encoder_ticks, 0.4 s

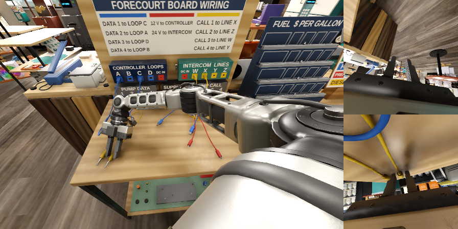R joints 66 22 -84 60 120 -78 -98, 452 -35 17, -42 60 -68, -82 -58 0, 24. L joints 68 84 -55 129 68 -74 47, 445 329 242, 65 0 -76, 0 100 0, 27. Torso joints 443. Base. Head -40 43. Camera 104 -53 471, 56 -47 -68, -64 -77 0
2799,2304,1095,2730,3416,1157,934,24,2826,2999,1424,3518,2824,1210,2579,27,443,0,0,2048,1594,2537

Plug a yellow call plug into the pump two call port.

2800,2305,1096,2733,3416,1157,935,0,2826,2999,1424,3518,2824,1210,2579,27,443,0,0,2048,1595,2537
